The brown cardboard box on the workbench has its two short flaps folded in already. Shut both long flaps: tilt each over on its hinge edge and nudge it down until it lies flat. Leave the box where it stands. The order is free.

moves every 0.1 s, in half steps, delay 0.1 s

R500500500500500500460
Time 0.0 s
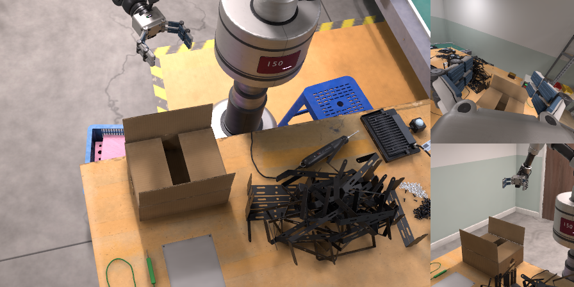C558 R495800510559507420419497441120e501726567

R501504502501504497460
R500508504503510493460
R501514506505518490460
R501520509507526489460
R502526508511530487460
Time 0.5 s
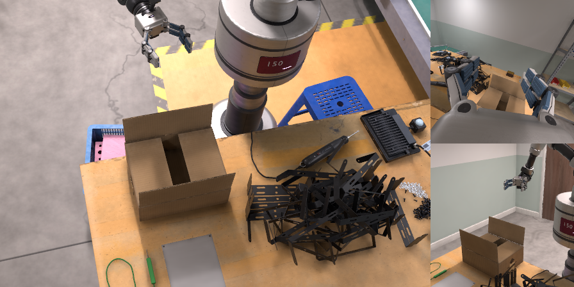C558 R495802510552506415415503448096e501726568

R501530509512530486460
R502532508514530485460
R502532508516532483460
R501532506518532484460
R501534506519530486460
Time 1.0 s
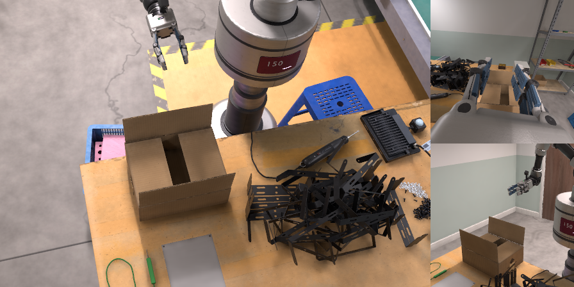C558 R495809512528511405405519474050e502724574

R501536506521528488460
R503538505522528487464
R502538503525526487500
R502538503526526489500
R502542503529524490500
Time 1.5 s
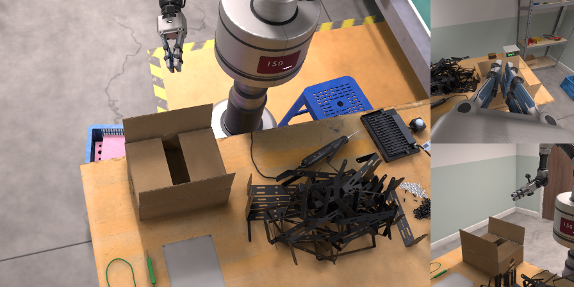C558 R496818513507527404405532502005e505721575

R502544503529522490500
R500546504530520491500
R500546504533520492500
R502548503535518493500
R501550502535516493500
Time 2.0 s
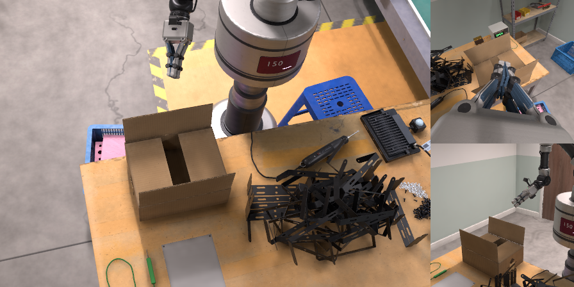C558 R496830515493551414411535528000e509716571

R501550502534514494500
R499550503534514494500
R501544502529512494500
R501534502523508495500
R501520502515506498500
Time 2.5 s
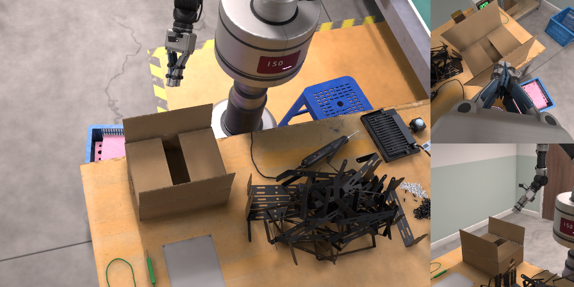C558 R496842515487572432417530547000e512714561

hold
R500502500
hold
hold
R502520492501498497500
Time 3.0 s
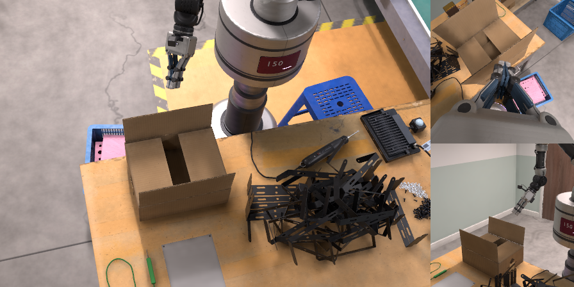C558 R496844515487575436418528550000e513713559

R505540485501498495500
R506562475502496492500
R507568465503494493500
R513568452502494496500
R518558440502494499500
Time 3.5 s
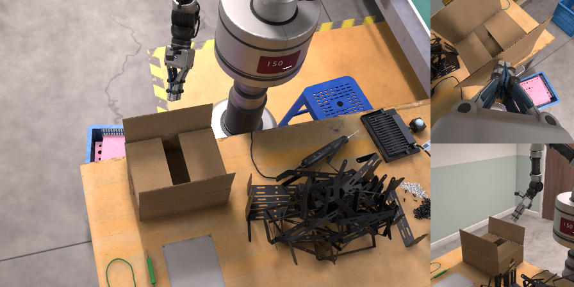C558 R497856509492577437418531548000e507723553

R519542430500492500500
R520530425499490503500
R522528421499490505500
R521530419497492507500
R522534424496492505500
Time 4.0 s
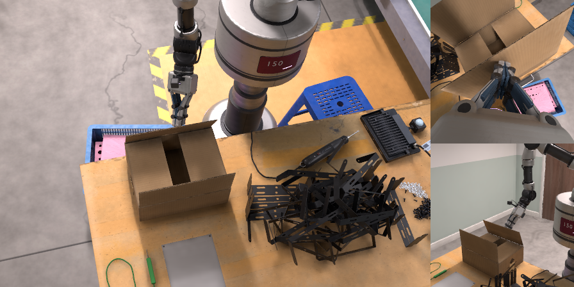C558 R502866491496577436414530541000e508734536

R517536431498494504500
R515538444498496504500
R511538456
R509534473
R505526485
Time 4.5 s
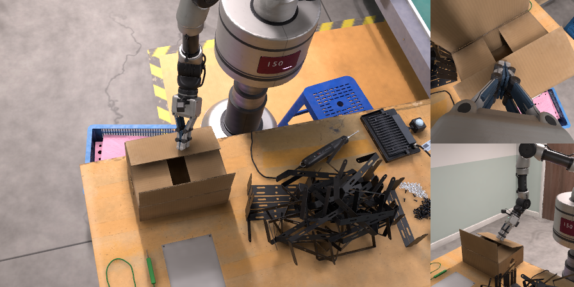C558 R506875477496575434412528537000e512744522

R500518493
R500512496
R501508497
R502506499
R502506499
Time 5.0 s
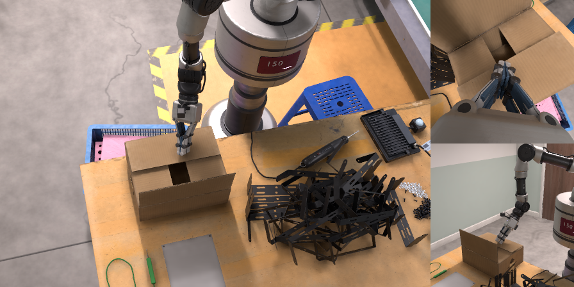C558 R507879475496575434412528537000e512748520

hold
R501504497
R499504498
R499506498
R500504500
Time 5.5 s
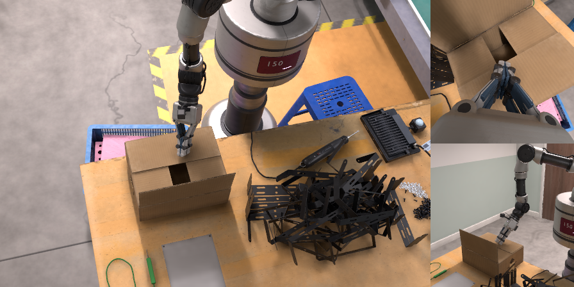C558 R507880474496575434412528537000e512749519

hold
hold
R501478497508500498500
R501452495513502494500
R504418484519502496500
R508404474523500500500
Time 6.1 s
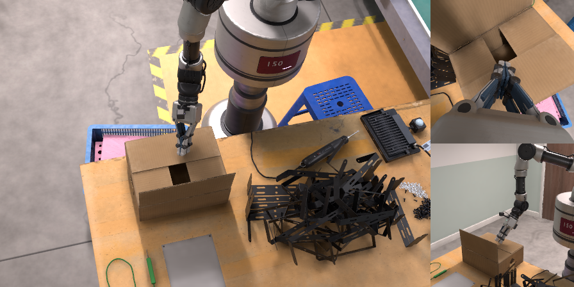C558 R507876474497578437412528539000e515744519

R514398454526500505500
R520404441527500509500
R522418428523500514500
R521434427519502519500
R522448417515504524500
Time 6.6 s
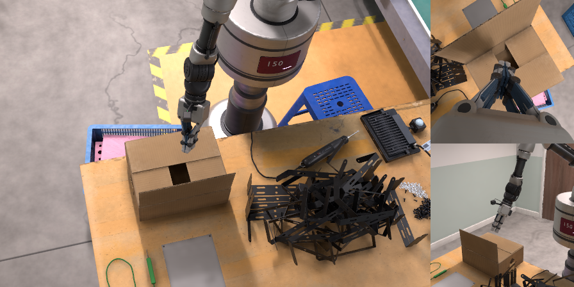C558 R511853463493589455411515544000e534721518

R527456402512506528500
R532468391511510530500
R534480386506514534500
R530492388500516535500
R528502396494516536500
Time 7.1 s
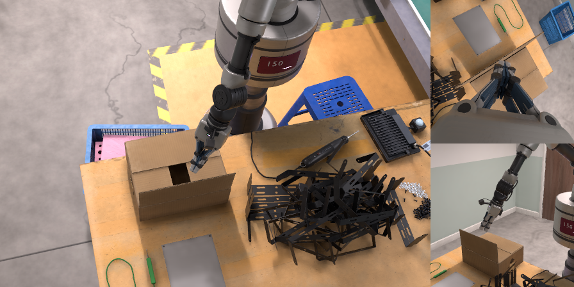C558 R517844440469589466414489550000e553721508

R524510416491516531500
R519512435491512524500
R511510461493508516500
R505506481
hold
